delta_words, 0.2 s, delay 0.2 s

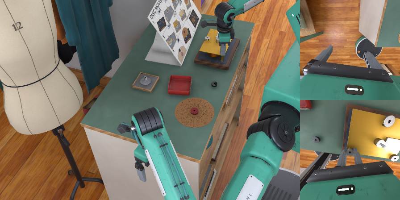R 243 1119 1315, 1 100 0, 7 0 100, 23. L -73 986 633, 0 100 0, 57 0 82, 110. Base. Camera 1209, -6 73 68, 100 9 0

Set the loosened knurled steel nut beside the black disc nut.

R left 1 away 1 ccw 10 open 15 L away 1 tipaway 0 B500500500
